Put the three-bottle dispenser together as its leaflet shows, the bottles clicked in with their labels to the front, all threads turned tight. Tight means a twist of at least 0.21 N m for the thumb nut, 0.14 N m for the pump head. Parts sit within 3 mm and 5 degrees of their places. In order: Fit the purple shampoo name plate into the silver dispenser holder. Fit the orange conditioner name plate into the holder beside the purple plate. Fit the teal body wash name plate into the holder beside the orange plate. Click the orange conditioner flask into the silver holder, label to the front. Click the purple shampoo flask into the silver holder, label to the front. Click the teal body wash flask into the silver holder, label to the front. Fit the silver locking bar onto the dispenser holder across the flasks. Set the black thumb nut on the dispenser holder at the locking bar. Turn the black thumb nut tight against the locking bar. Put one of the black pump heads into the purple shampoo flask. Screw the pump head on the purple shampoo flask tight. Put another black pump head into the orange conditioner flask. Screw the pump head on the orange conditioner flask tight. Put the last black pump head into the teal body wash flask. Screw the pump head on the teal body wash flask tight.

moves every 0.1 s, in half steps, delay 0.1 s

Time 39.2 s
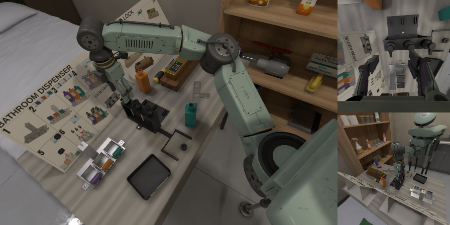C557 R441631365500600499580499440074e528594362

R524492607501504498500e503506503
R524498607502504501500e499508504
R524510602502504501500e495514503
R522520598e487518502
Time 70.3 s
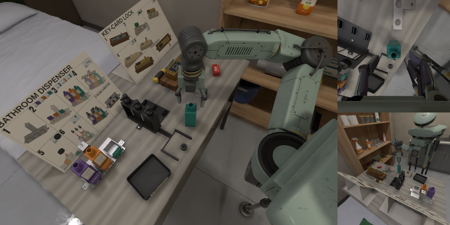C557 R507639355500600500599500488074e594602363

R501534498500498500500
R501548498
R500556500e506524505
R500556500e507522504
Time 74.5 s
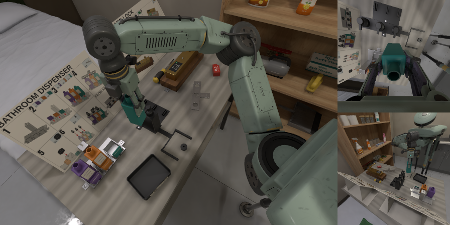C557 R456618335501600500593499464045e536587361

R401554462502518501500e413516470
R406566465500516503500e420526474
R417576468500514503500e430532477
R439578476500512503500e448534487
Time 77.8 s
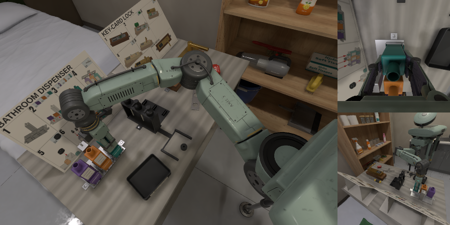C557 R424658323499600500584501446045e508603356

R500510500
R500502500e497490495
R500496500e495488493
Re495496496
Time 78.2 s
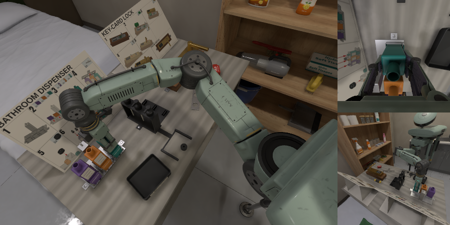C557 R424658323499600500584501446045e509602356

hold
hold
R500496500500498497513
hold
R500496500
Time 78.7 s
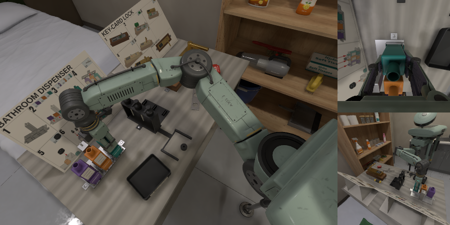C557 R424658323499600500584501446046e509602356

hold
hold
hold
hold
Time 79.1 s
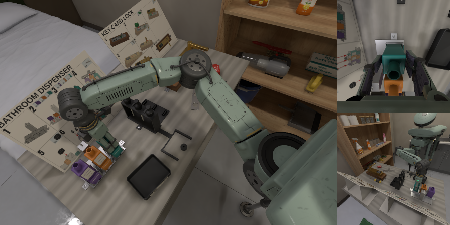C557 R424657323500600500585500447058e509602355

hold
R500490500
R500476500
R500452500
R500434500
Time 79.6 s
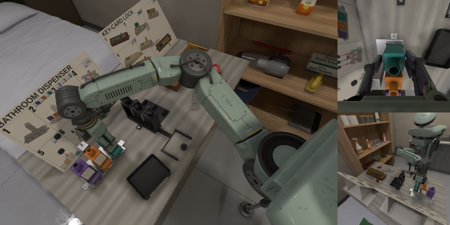C557 R424653323500600500585500447058e509601355

R503420503e501462483
R512418508
R539430528501496498500
R568450550501494498540e565476529
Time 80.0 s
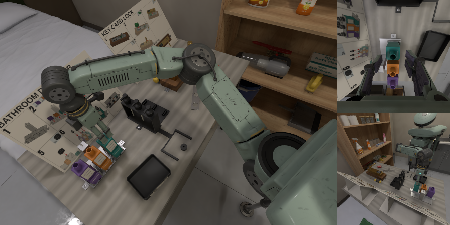C557 R427636324500600500585500447058e510594352

R583472560500492500540e584486540
R587488564498492499540e591498544
R589502565498490499540e594506541
R590508567498490499537e597512538
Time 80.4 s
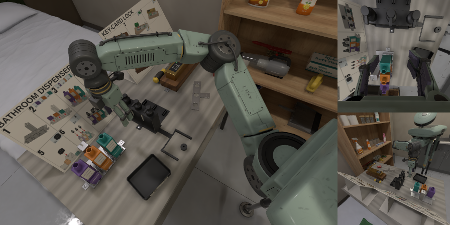C557 R445630338500600500588500452077e527591360

R592510565500490497500e593520532
R595514568501488498500e597522528
R592516568500488500500e595524521
R590518567498488499500e594530517
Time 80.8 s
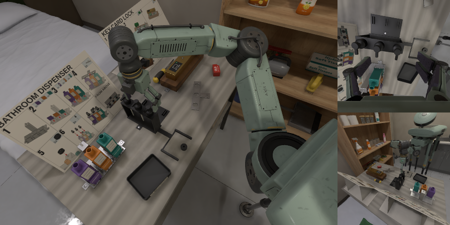C557 R465633352499600500592501460110e548594367

R590520567500488497500e590532511
R589522565501488498500e588532504
R587524564501488498500e589522494
R587528564500488497500e591504483
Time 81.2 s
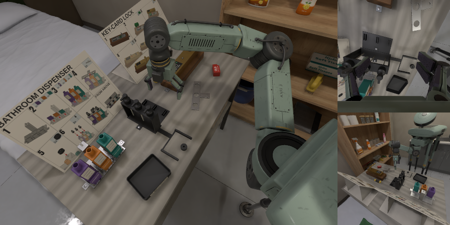C557 R485637367499600500595501469110e570601370

R586530563500490497500e585508481
R586536563500490500500e581526482
R583544560500490500500e577512474
R581552559501490498500e572512472
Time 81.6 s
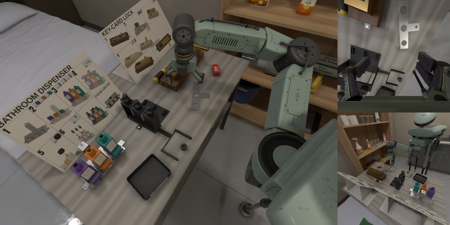C557 R505645381499600500597500477110e589605366

R574560552501492498500e559532480
R565574547500492500500e549546486
R545574533500494500500e538544490
R527566518501496498500e522538495
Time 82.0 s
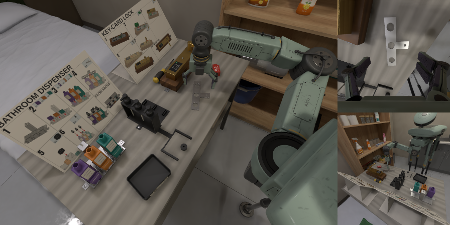C557 R520659392500600499599500484110e603611361

R513550509e513526498
R505532504500498500500e507512498
R502516501e503508500
hold
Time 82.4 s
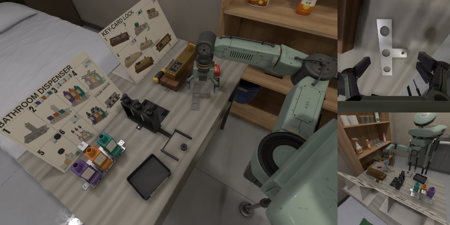C557 R523669394500600500599500486110e606618360

hold
hold
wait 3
R500510500500500500488
R500522500
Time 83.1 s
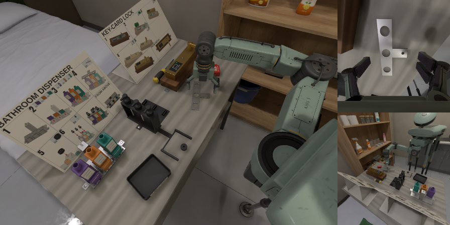C557 R523669394500600500599500486110e606618361

R500532500
R500538500
R498534499
R500526500
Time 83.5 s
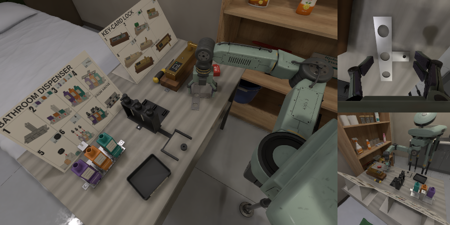C557 R523676393500600500599500486098e606622361

R500512500
R500504500
hold
R500500500500500500480
hold
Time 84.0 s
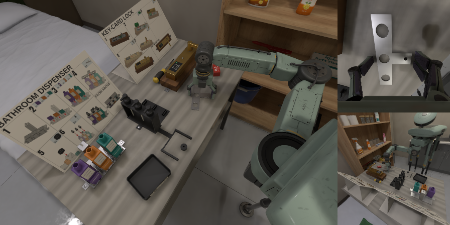C557 R523679393500600500599500486098e607624361

hold
hold
hold
hold
